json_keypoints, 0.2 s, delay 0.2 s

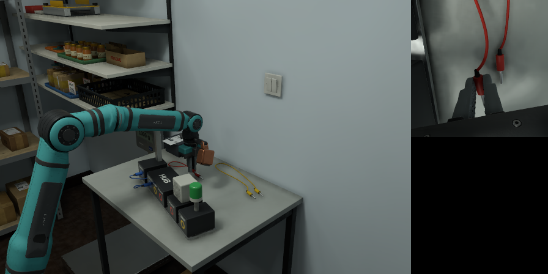R 814 -139 58, 0 -1 -100, 99 -17 0, 13. Base. Camera -305 -1092 816, 73 57 -38, 61 -79 -2
{"arm": {"points": [814.4, -138.7, 178.4, 798.1, -136.5, 58.5, 830.2, -142.1, 58.4]}, "base": [0.0, 0.0, 0.000]}

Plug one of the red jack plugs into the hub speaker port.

{"arm": {"points": [724.2, -183.2, 256.0, 713.9, -182.8, 136.0, 734.0, -179.4, 136.0]}, "base": [-0.1, 0.0, 0.000]}
